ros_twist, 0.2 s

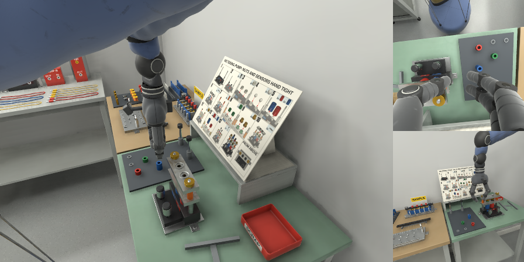R 590 -183 1016, -2 2 -100, 51 86 0, 32, tips 0 -28 177, 15 27 178, -15 26 178. Camera 284 -696 1435, 57 63 -53, 73 -68 -2

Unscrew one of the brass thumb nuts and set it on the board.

twist: {linear: {x: 0.035, y: -0.115, z: 0.067}, angular: {x: -0.03, y: -0.02, z: -1.90}}
gripper: {position: 0.032}
thumb: {thumb_x: 0.000, thumb_y: 0.000, thumb_z: 0.000}
index: {index_x: 0.000, index_y: 0.000, index_z: 0.000}
middle: {middle_x: 0.000, middle_y: 0.000, middle_z: 0.000}
